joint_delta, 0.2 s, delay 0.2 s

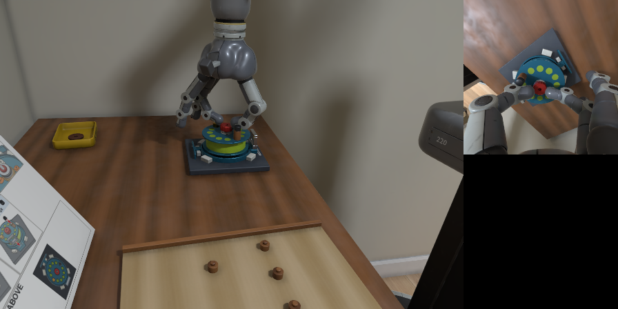R joints 66 27 31 114 -33 51 8, 432 -313 877, 0 0 -100, 70 -71 0, 18, tips 0 -23 158, 30 94 176, 0 18 160, -30 95 176. Torso joints 697. Base. Camera 639 310 1143, -30 -84 -46, -95 32 5

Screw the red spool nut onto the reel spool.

R417480399507574475941485t500508496i500500500m500488494r500500500 B500500500
